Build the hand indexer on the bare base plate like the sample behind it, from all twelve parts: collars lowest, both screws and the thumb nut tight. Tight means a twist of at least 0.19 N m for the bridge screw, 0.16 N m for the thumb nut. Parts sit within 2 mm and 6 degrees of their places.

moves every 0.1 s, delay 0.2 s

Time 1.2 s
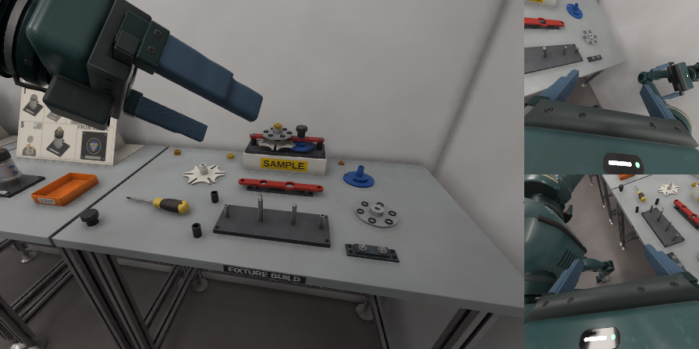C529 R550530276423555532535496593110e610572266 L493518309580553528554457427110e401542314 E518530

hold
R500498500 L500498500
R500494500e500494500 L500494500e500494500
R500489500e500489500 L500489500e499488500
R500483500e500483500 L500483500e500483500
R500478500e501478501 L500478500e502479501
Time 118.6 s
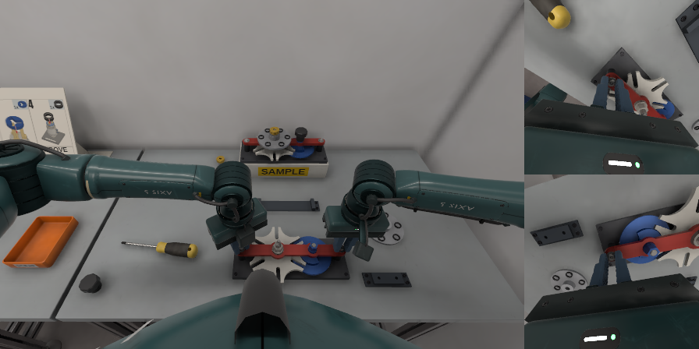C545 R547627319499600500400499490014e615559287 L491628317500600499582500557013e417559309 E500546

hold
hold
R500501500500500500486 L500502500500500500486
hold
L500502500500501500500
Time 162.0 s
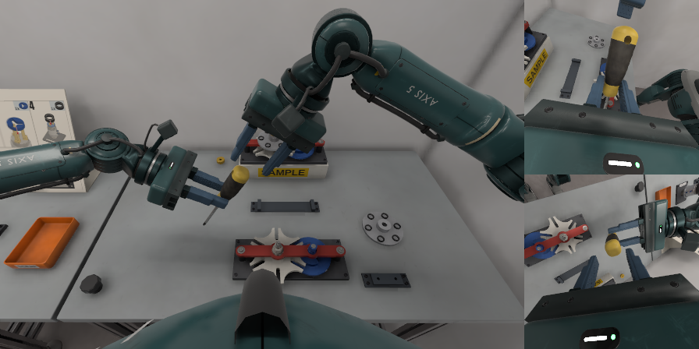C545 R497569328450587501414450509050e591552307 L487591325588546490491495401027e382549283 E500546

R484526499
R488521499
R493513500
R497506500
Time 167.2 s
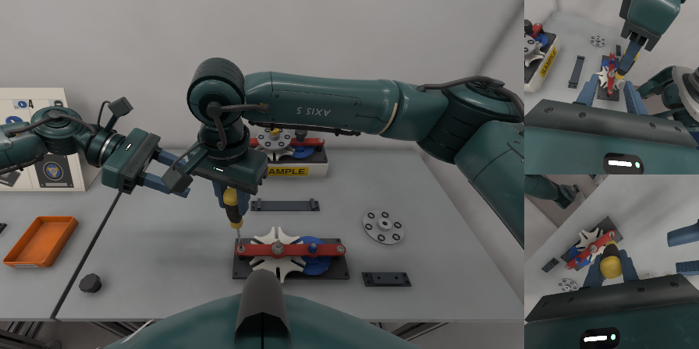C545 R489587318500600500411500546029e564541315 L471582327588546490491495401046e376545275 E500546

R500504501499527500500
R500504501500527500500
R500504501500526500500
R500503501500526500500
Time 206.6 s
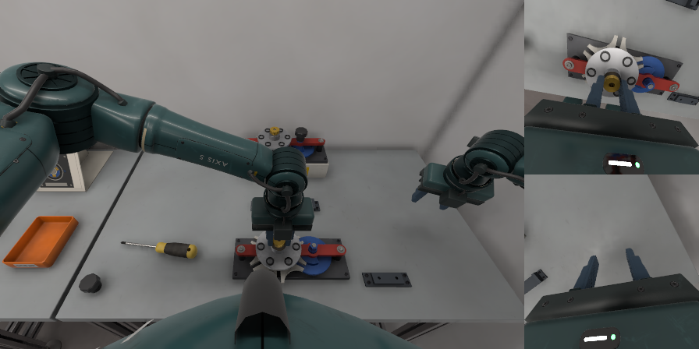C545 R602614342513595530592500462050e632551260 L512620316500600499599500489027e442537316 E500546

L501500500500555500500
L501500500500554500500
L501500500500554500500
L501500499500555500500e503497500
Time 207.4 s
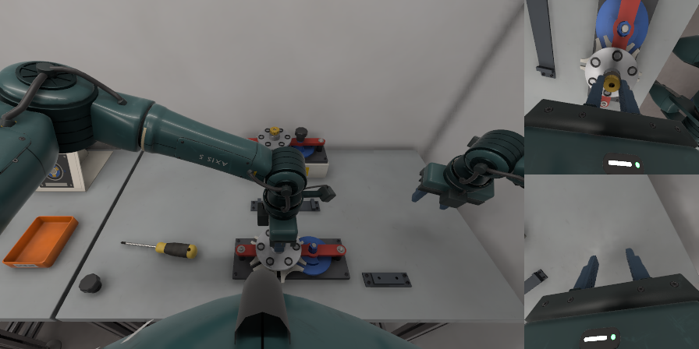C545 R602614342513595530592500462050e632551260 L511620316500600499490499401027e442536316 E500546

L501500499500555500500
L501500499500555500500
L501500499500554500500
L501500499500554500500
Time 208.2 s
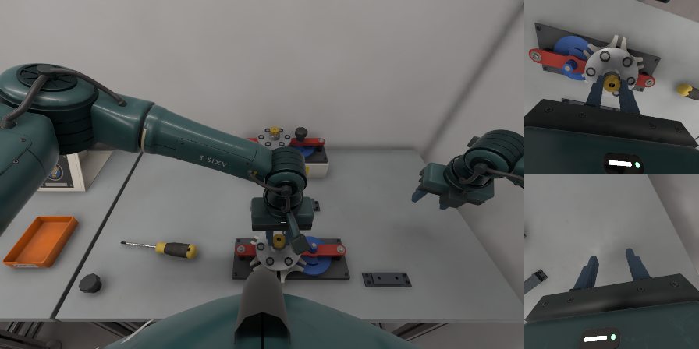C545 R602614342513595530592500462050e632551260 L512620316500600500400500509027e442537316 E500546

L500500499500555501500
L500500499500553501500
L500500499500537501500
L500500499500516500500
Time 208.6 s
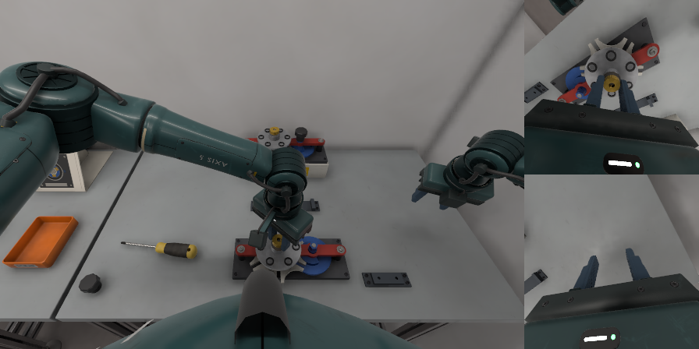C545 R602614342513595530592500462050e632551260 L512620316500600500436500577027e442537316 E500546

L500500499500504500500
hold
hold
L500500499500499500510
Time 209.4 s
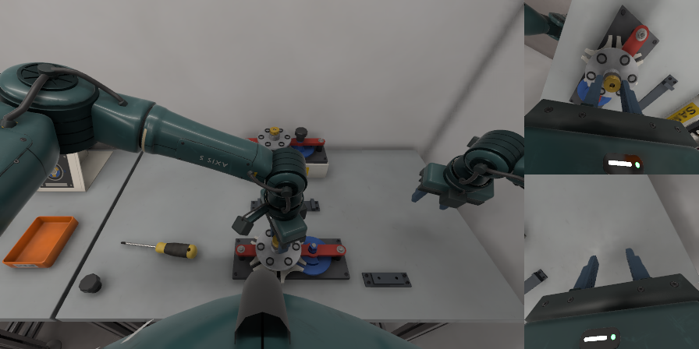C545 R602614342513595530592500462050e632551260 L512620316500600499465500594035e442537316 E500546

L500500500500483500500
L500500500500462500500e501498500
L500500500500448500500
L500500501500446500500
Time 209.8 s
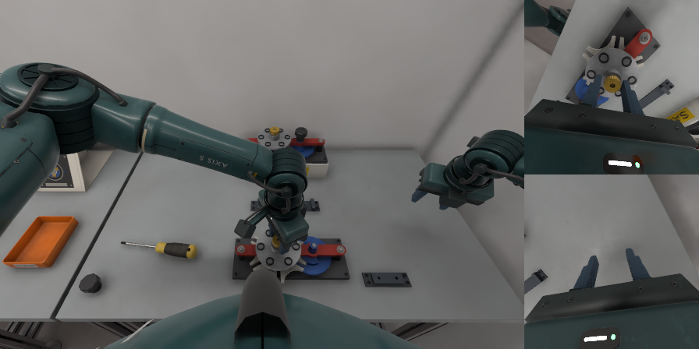C545 R602614342513595530592500462050e632551260 L512621316500600500450500587035e442537316 E500546

L500500500500445500500
L500500500500445499500
L500500500500445499500e501499500
L500500500500446500500
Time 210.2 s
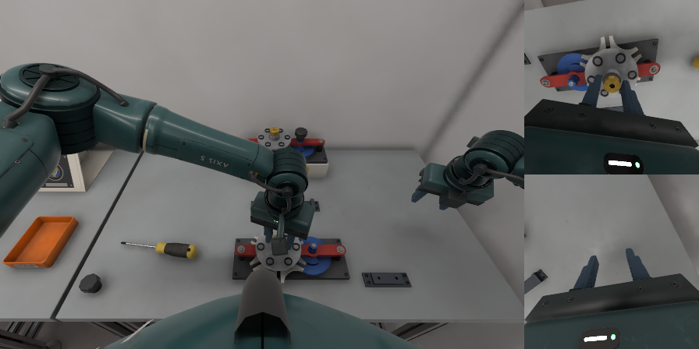C545 R602614342513595530592500462050e632551260 L512621316499600499404500527035e442537316 E500546

L500500500500445500500
L500500500500445500500
L500500500500446499500
L500500500500446499500e501499500
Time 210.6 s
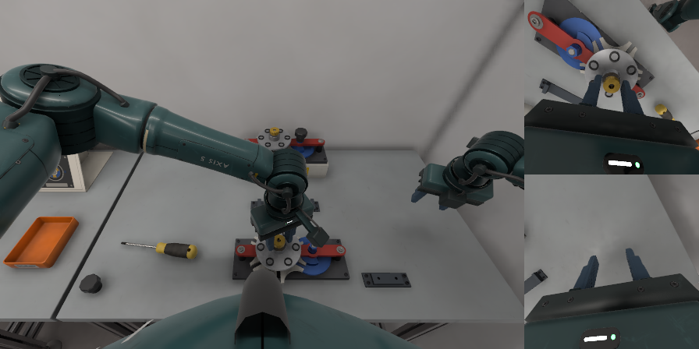C545 R602614342513595530592500462050e632551260 L512621316499600499413499451035e442537316 E500546

L500500500500446500500
L500500500500446500500
L500500500500445500500
L499500500500445500500
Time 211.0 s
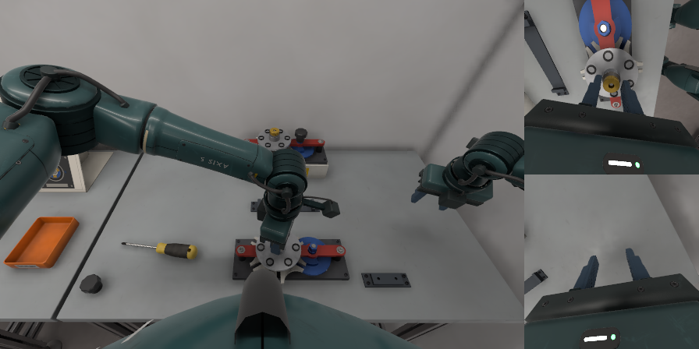C545 R602614342513594530592500462050e632551260 L512621316500600499473499404035e442537316 E500546

Re500500501 L500500500500445500500e500498500
L500500500500446500500
L500499500500446500500
L500499500500445500500
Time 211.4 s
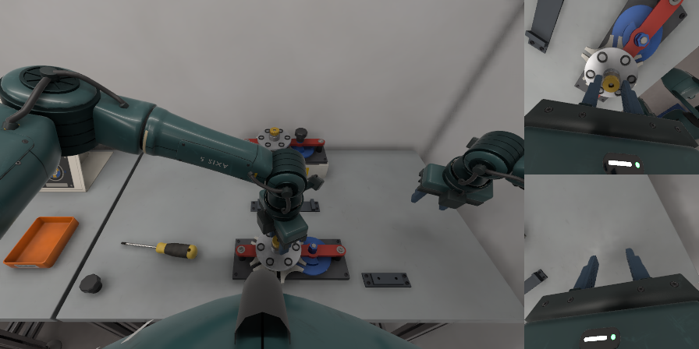C545 R602614342513595530592500462050e632550260 L512621316500600499549499413035e442537316 E500546

L500500500500445500500
L500501500501445500500
L500501500501445500500e502499500
L500500500500445500500
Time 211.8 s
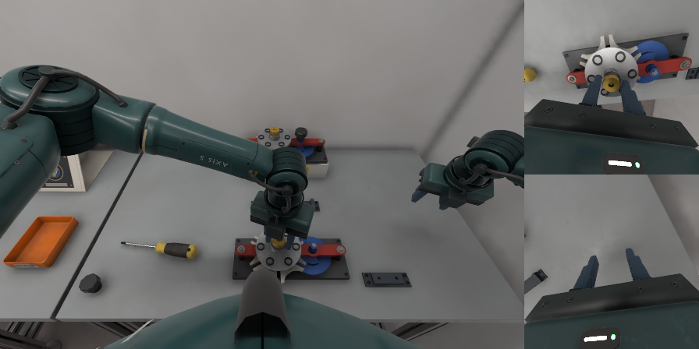C545 R602614342513595530592500462050e632550260 L512620316500600499596500472035e442538316 E500546

L500499500500445500500
L500500500500447500500
L500501500500464499500
L500501500500484499500
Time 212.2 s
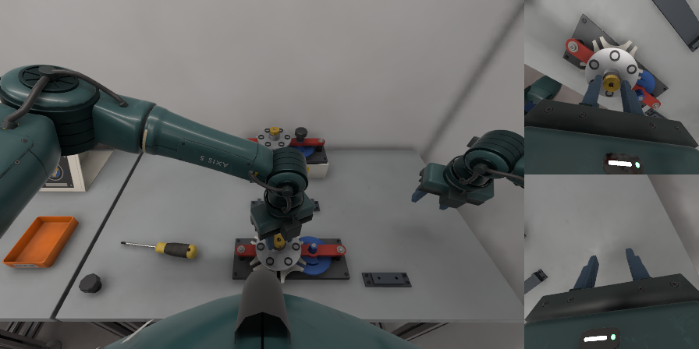C545 R602614342513595530592500462050e632550260 L512620316499600499588501548035e442537316 E500546

hold
hold
L500500500500500501465
hold
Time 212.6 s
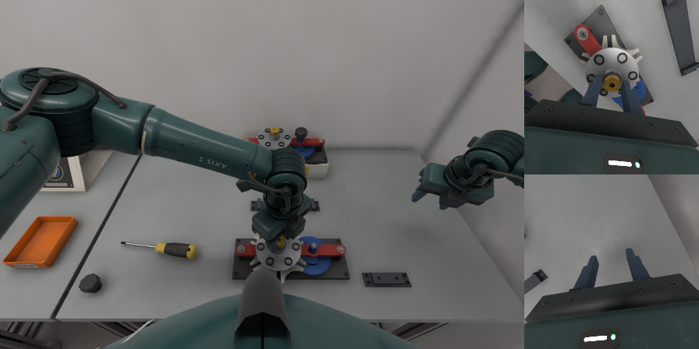C545 R602614342513595530592500462050e632550260 L512621316500600499574500567035e441538316 E500546

L500500500500500500500
hold
L500500500500502500500
L500500500500518500500e502497500
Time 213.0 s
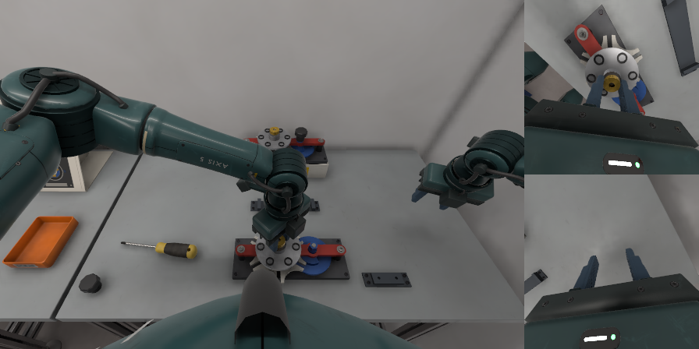C545 R602614342513595530592500462050e632550260 L512621316500600499574501567027e442538316 E500546

L500500500500538500500
L500500500500551500500
L500500500500554500500
L500500500500554500500
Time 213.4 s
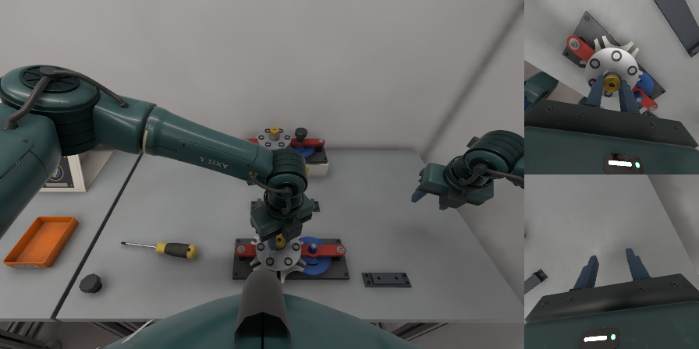C545 R602614342513594530592500462050e632550260 L512621316500600499593501537027e442538316 E500546

L500500500500555500500
L500500500500555500500
L501500500500554501500
L501500500500554501500
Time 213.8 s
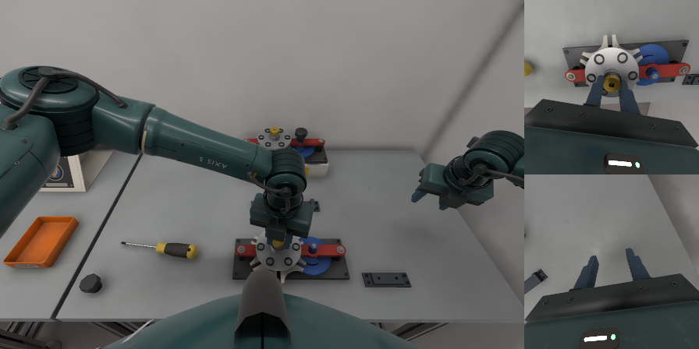C545 R602614342513595530592500462050e632550260 L511621316500600499592500461027e442538316 E500546

L501500500500555500500e503498500
L501500500500555500500
L501500500500555500500
L501500499500554500500
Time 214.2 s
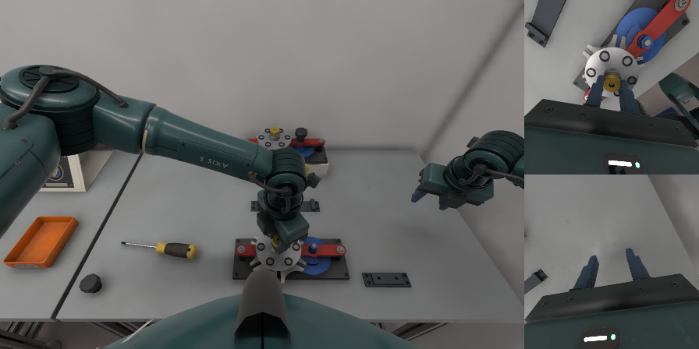C545 R602614342513595530592500462050e633550260 L511621316499600499538499407027e442537316 E500546

L501500499500555500500
L501500499500555500500
L501500499500555500500
L501500499499555500500
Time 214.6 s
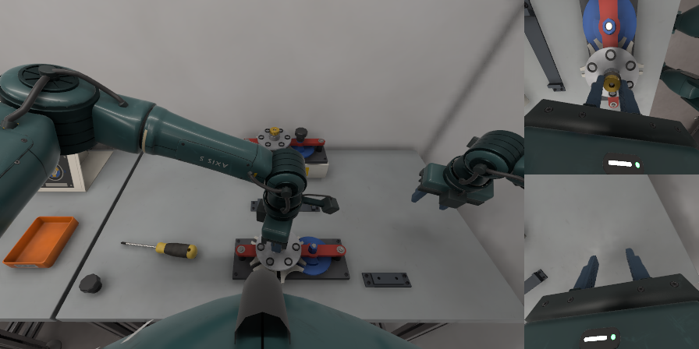C545 R602614342513595530592500462050e632550260 L511621316499600500462499408027e442537316 E500546

L501500498499555500500
L501500498500554500500e503498500
L501500498500554500500
L501500498500555501500
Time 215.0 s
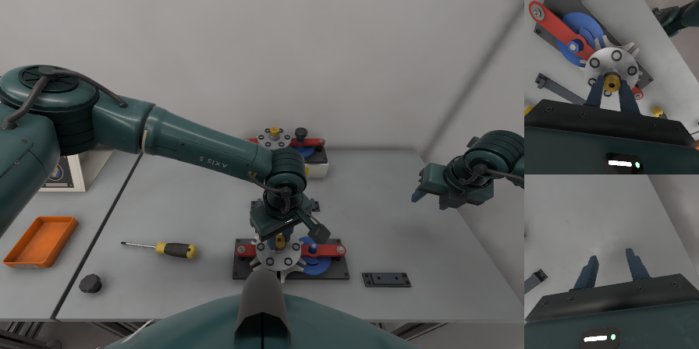C545 R602614342513595530592500462050e632550260 L511621317500600500408500461027e442537316 E500546

L500500498499555501500
L500500498499555501500
L500500498499555501500
L500500498500555500500
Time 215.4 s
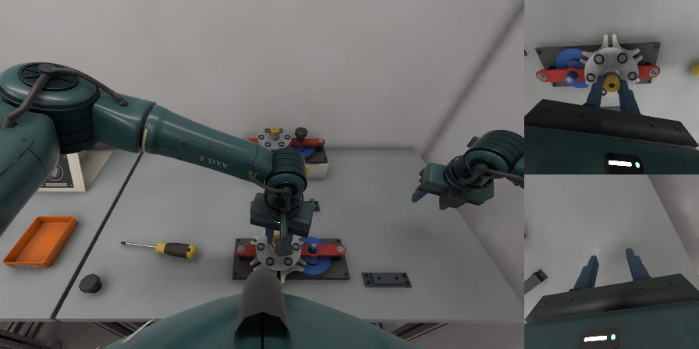C545 R602614342513595530592500462050e632550260 L512621317500600500407500537027e442537316 E500546

L500500498500554500500
L500500498500538501500
hold
hold
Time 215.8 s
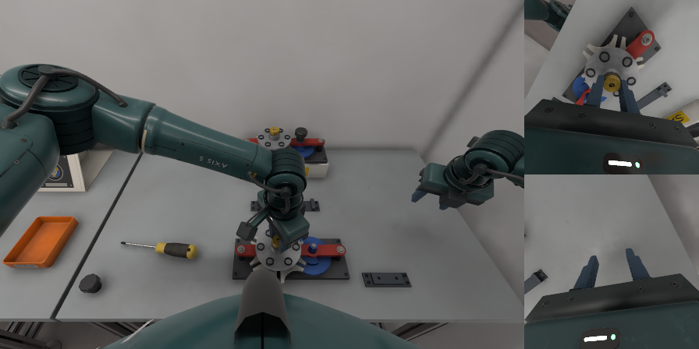C545 R602614342513595530592500462050e632550260 L512621316500600500459501591027e442537316 E500546

L499500499500500500500
hold
L499500499500500500510
L499500499500500501508
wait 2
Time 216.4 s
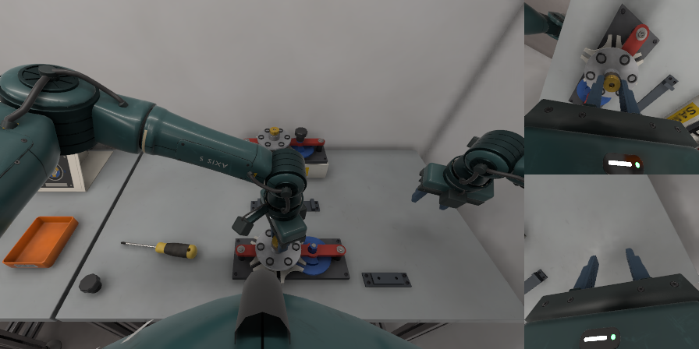C545 R602614342513595530592500462050e632550260 L512621316500600500465500594027e442537316 E500546

hold
L500500500
L500500500500498500500
L500500500500482500500e502498500
L500500500500462499500
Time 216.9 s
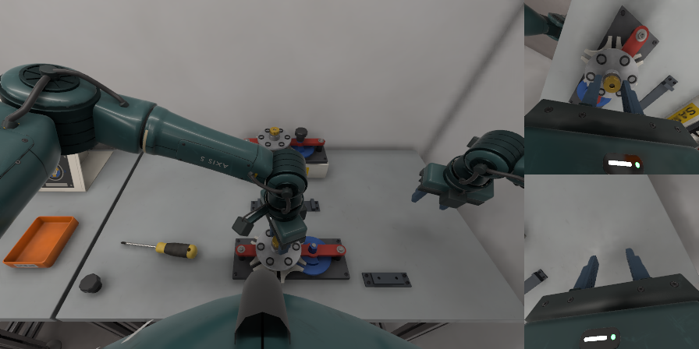C545 R602614342513595530592500462050e632550260 L511621316499600500465500594035e442537316 E500546

L501500500500449499500
L500500500500445499500
L500500500500446500500e502499500
L500500500500446500500
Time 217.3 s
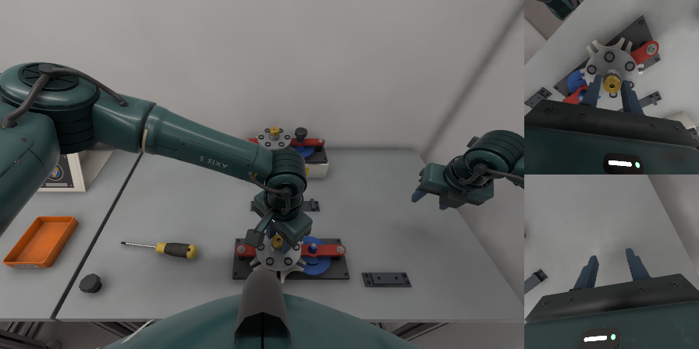C545 R602614342513595530592500462050e632550260 L512621316500600500427500569035e442537316 E500546

L500500500500446500500
L500500500500445499500
L500500500500445499500
L500500500500446500500e502499500
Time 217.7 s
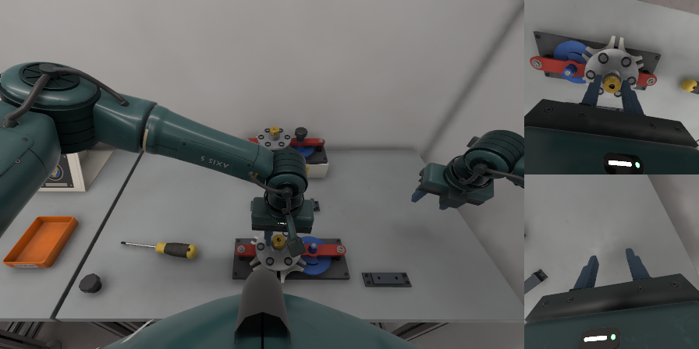C545 R602614342513595530592500462050e632550260 L512621316499600499400499498035e442537316 E500546

L500500500500445500500
L500500500500446500500
L500500500500445499500
L500500500500446499500e501500500
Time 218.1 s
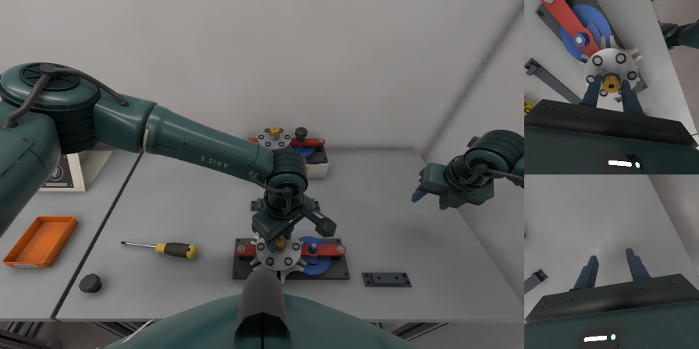C545 R602614342513595530592500462050e632550260 L512621316499600499430499428035e442537316 E500546

L500500500500445500500
L500500500500446500500
L500500500500446500500
L500500500500446500500e501500500
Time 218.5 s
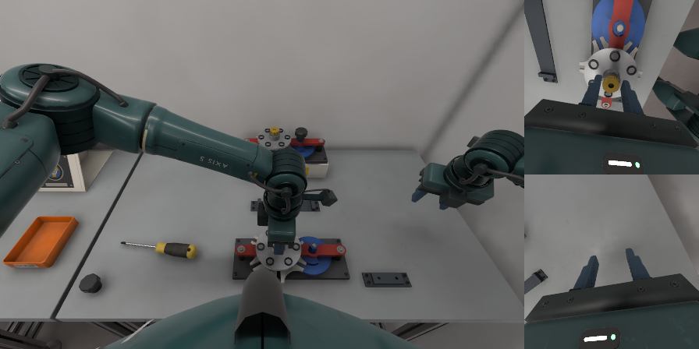C545 R602614342513594530592500462050e632550260 L512621316500600499502499400035e442537316 E500546

L500500500500445500500
L500500500500445500500
L500500500500445500500
L500500500500446500500e501499500
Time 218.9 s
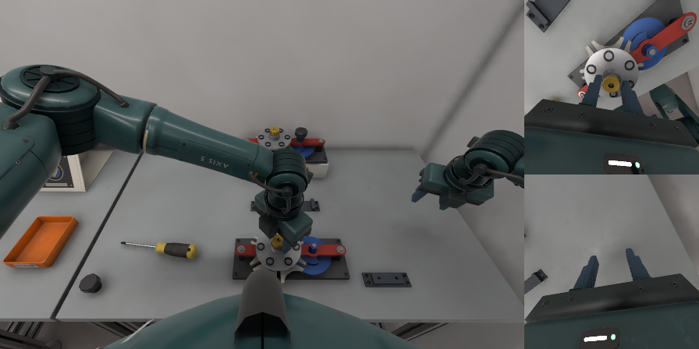C545 R602614342513595530592500462050e632550260 L512621316500600499571500430035e442537316 E500546

L500500500500446500500
L500500500501445500500
L500500500500446500500
L500500500500447500500
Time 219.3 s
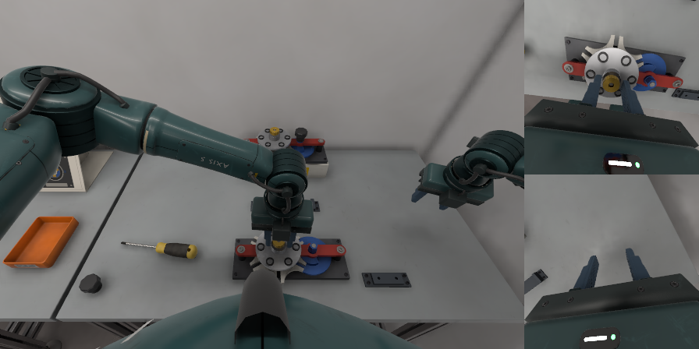C545 R602614342513594530592500462050e632550260 L512621316500600499600500501035e442538316 E500546

L499500500500463500500
L500501500500483500500
hold
L500500500
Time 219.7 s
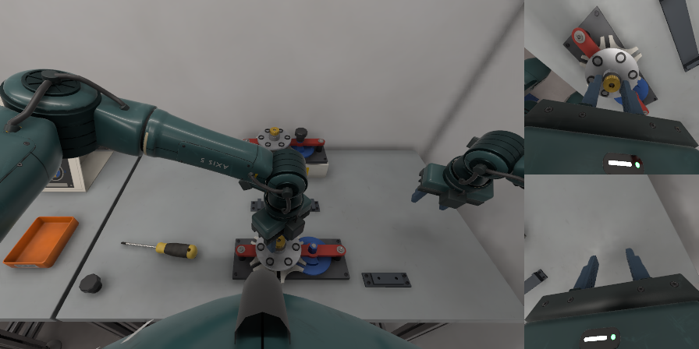C545 R602614342513595530592500462050e632550260 L512621316499600499576501564035e442539316 E500546

L500500500500501500465
hold
L500500500
hold
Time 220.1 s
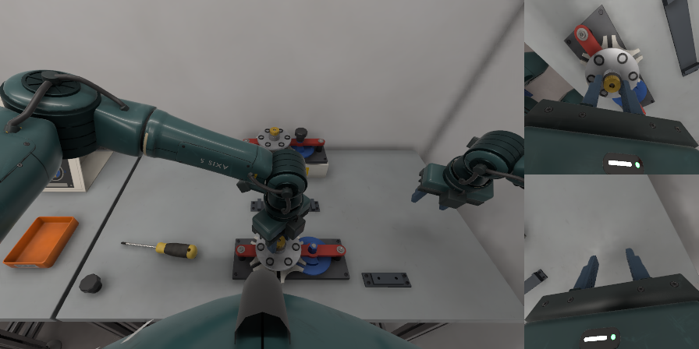C545 R602614342513595530592500462050e632550260 L512621316499600499574501567029e442539316 E500546

L500500500500501500500
L500500500500517500500e500497500
Re500503499 L500500500500538500500
L500500500500551500500
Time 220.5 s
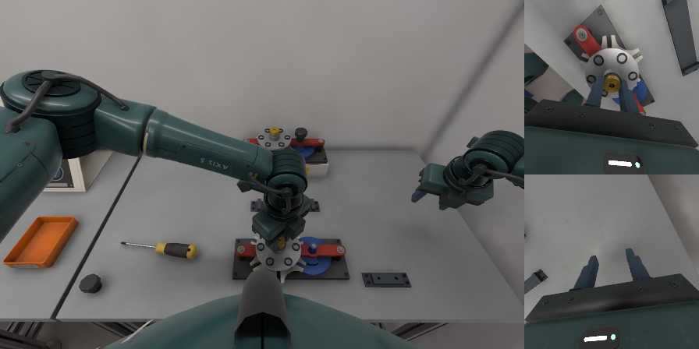C545 R602614342513595530592500462050e632550260 L512621316500600499576501565027e442539316 E500546

L500500500500555500500
L500500500500555500500
L500500500500555500500
L500500500500554500500e503497500
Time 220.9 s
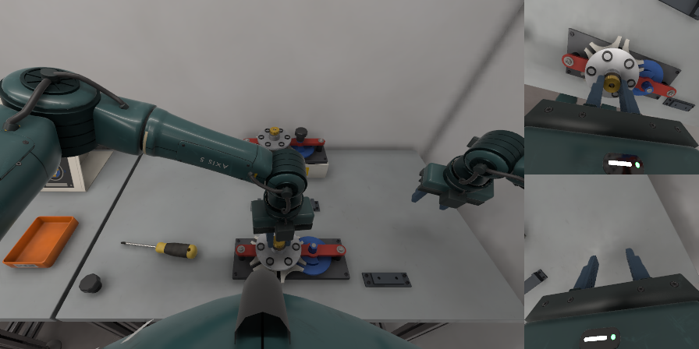C545 R602614342513595530592500462050e632551260 L512621316500600499600500498027e442538316 E500546

L500500500500554500500
L501500500500555500500
L501500500500555500500
L501500500500555500500
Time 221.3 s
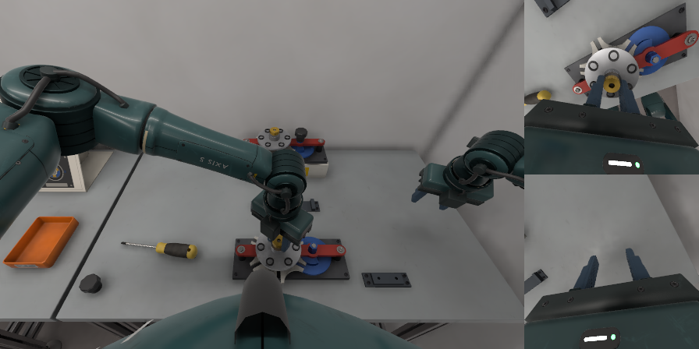C545 R602614342513594530592500462050e632551260 L511621316500600499570500429027e442538316 E500546

L501500499500555500500
L501500499500555500500
L501500499500555500500
L501500499500555500500
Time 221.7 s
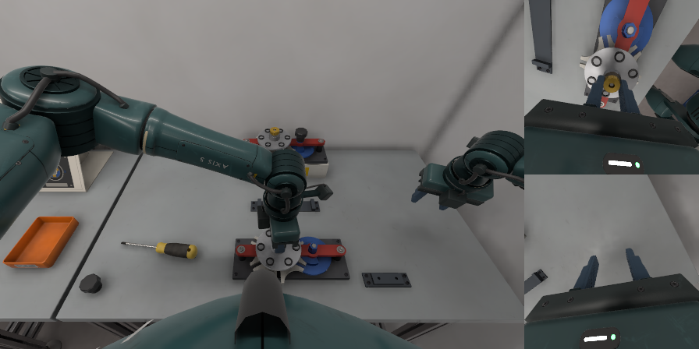C545 R602614342513595530592500462050e632551260 L511621316500600499499499400027e442538316 E500546

L501500499500555500500
L501500499500555500500e503498500
L501500499500555500500
L501500499500555500500
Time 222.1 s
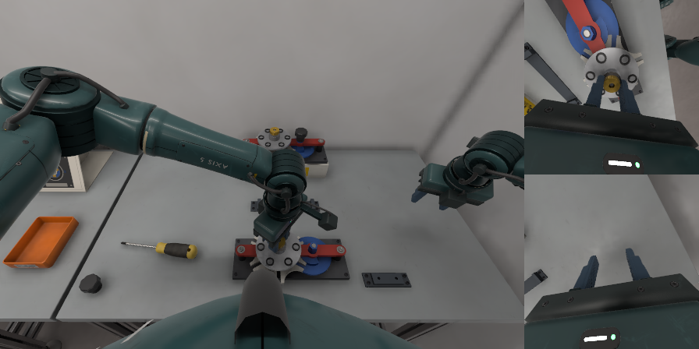C545 R602614342513595530592500462050e632551260 L511622316500600499429499430027e442538316 E500546

L501500498500554500500
L501500498500554500500
L500500498500555500500
L500500498499555501500
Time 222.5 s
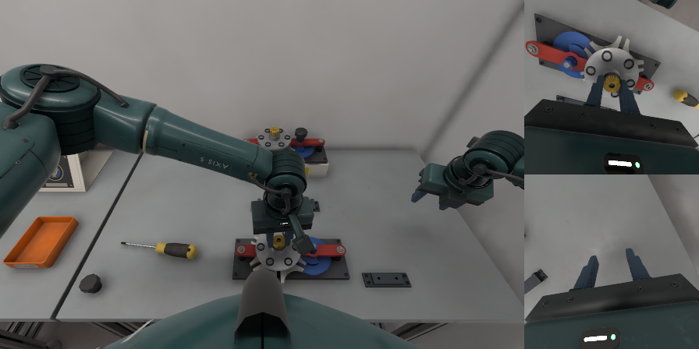C545 R602614342513595530592500462050e632551260 L512622316500600500400500500027e442537316 E500546

L500500498499555501500
L500500499500554501500
L500500499500553500500
L500500499500537500500
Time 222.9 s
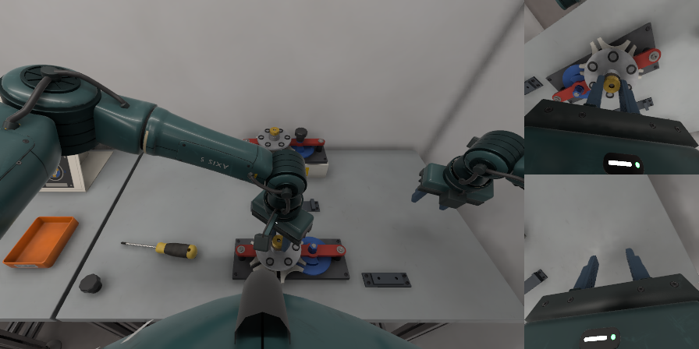C545 R602614342513595530592500462050e632551260 L511622316500600499429500571026e442537316 E500546

L500500499500517500500
hold
hold
L500500499500500500510
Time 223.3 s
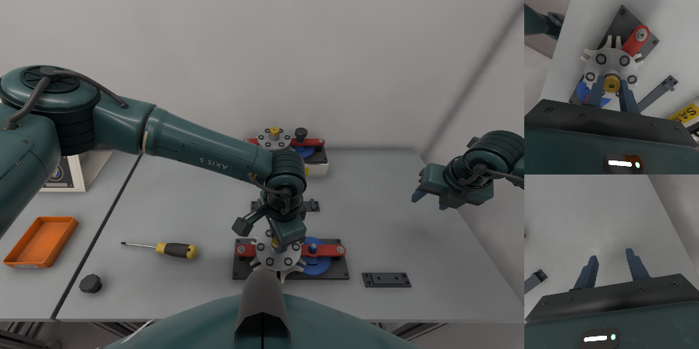C545 R602614342513595530592500462050e632551260 L511622316500600500466500594026e442538316 E500546

L500500499500500500508
hold
hold
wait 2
L500500501500498500500e503498500
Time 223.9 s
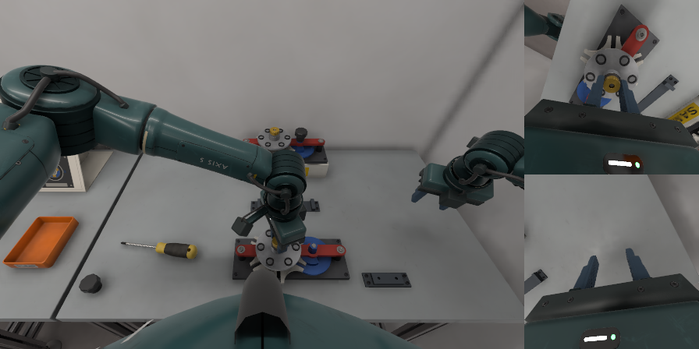C545 R602614342513595530592500462050e632551260 L511622316500600499466500594031e442538316 E500546

L500500501500481500500e502497500
L500500500500459500500
L500500500500446500500
L500500500500442500500
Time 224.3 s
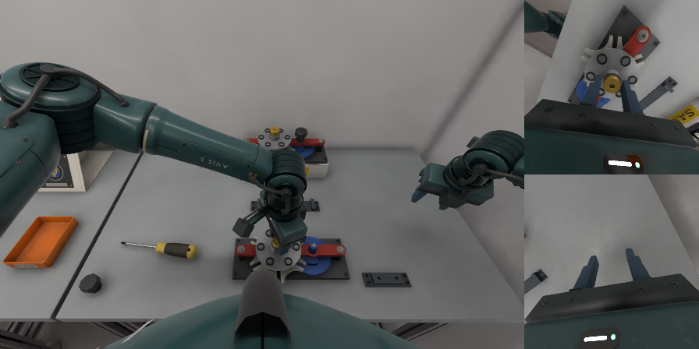C545 R602614342513595530592500462050e632551260 L512621316500600499457500590034e442537316 E500546

L500500500500441500500
L500500500500442499500e501499500
L500500500500442499500
L500500500500442500500
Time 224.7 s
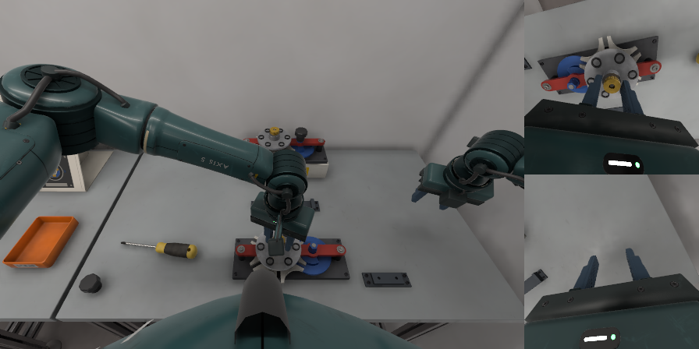C545 R602614342513595530592500462050e632551260 L512621316499600499405500532034e442537316 E500546

L500500500500442500500
L500500500500443500500
L500500500500442499500e501499500
L500500500500442499500
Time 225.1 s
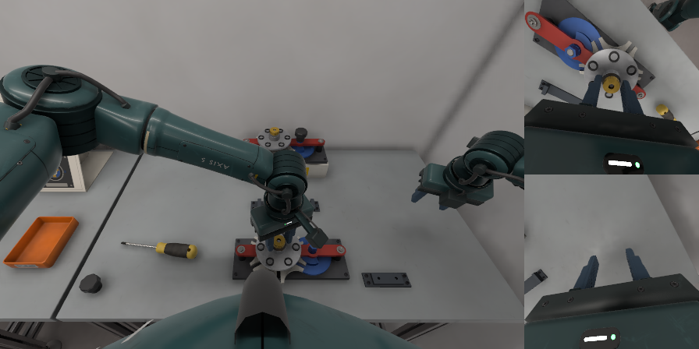C545 R602614342513594530592500462050e632551260 L512622316499600499413499451034e442538316 E500546

L500500500500442500500
L500500500500443500500
L500500500500443500500
Re500500501 L500500500500442500500e500498500
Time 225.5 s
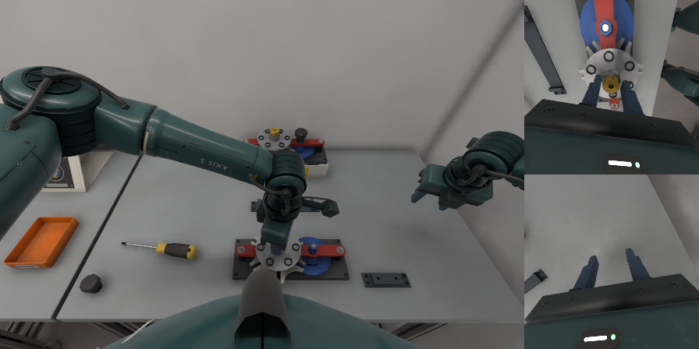C545 R602614342513594530592500462050e632551260 L511622316500600499477499403034e442538316 E500546

L500500500500441500500
L500500500501442500500
L500500500500442500500
L500500500500442500500
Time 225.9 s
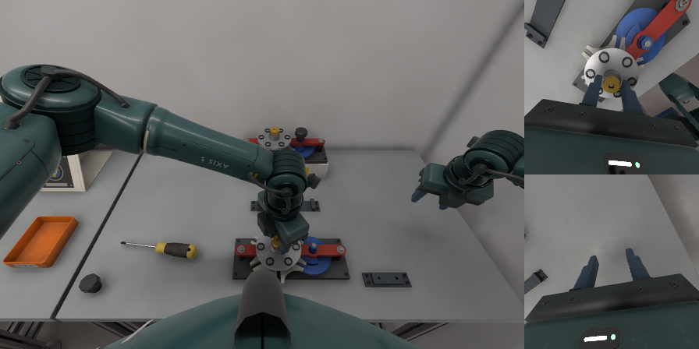C545 R602614342513594530592500462050e632550260 L512621316500600499556499417034e442537316 E500546

L500500500500442500500
L500500500500443500500e500499500
L500500500500442500500
L500500500501442500500
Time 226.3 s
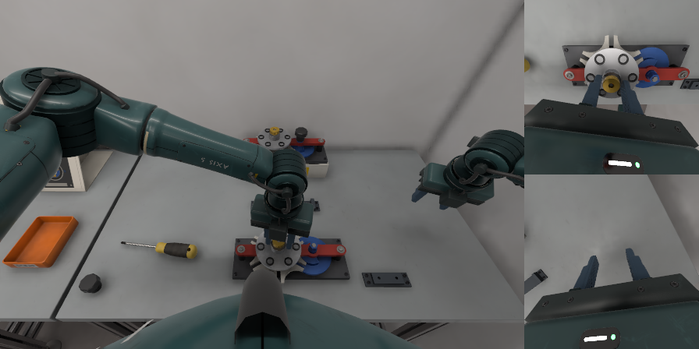C545 R602614342513595530592500462050e632550260 L512621316499600499599500485034e442538316 E500546

L500500499500442500500
L500500500500443500500e499500501
L500500501500461500500
L500501500500483500500
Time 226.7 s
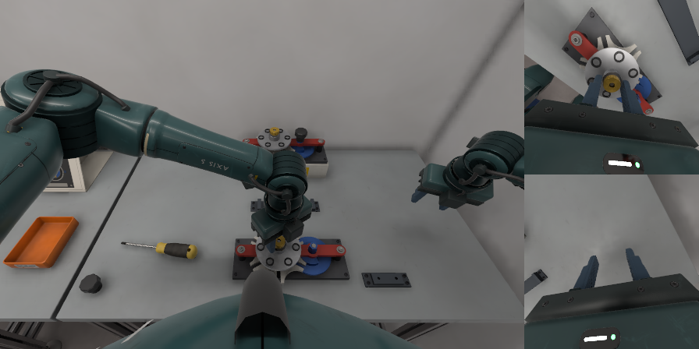C545 R602614342513595530592500462050e632550260 L512622316500600499578501563034e442539316 E500546

hold
L499500500500500500500
L500500500500500500465
L500500500
